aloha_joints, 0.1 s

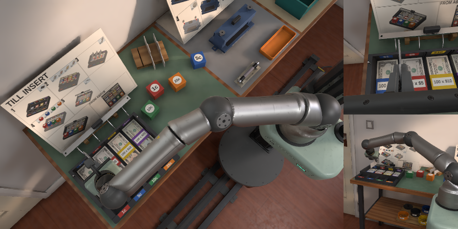R joints 42 69 46 53 -89 74 -82, 677 -427 119, 0 -67 -74, -100 0 1, 2. Torso joints 522. Base. Camera 590 -143 1038, -24 -23 -94, -70 71 1
[0.729, 1.199, 0.805, 0.927, -1.553, 1.299, -1.426, 0.02, 0.522, 0.000, 0.000, 0.000]

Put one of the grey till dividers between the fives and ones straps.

[0.718, 1.206, 0.803, 0.907, -1.555, 1.298, -1.432, 0.00, 0.522, 0.000, 0.000, 0.000]
